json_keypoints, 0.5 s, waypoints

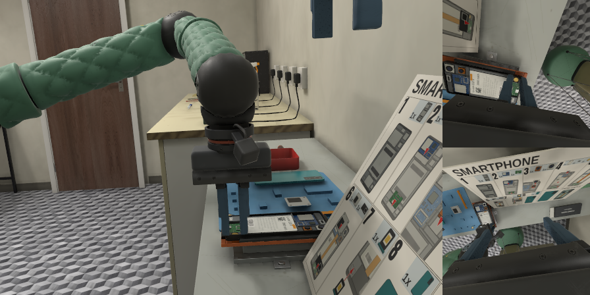R 772 -298 1176, 0 0 -100, 0 -100 0, 110. L 670 -127 906, 0 0 -100, -100 5 0, 16. Camera 643 -675 1147, 2 98 -22, 100 -4 -6
{"right": {"points": [772.0, -298.4, 1296.5, 771.8, -233.4, 1176.4, 771.7, -363.4, 1176.5]}, "left": {"points": [670.4, -127.2, 1025.8, 652.2, -126.0, 905.8, 688.1, -127.7, 905.7]}}

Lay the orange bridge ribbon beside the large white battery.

{"right": {"points": [772.4, -298.6, 1296.1, 772.3, -233.7, 1176.1, 772.3, -363.7, 1176.2]}, "left": {"points": [684.9, -117.9, 1035.8, 664.6, -117.2, 915.8, 704.5, -117.6, 915.7]}}
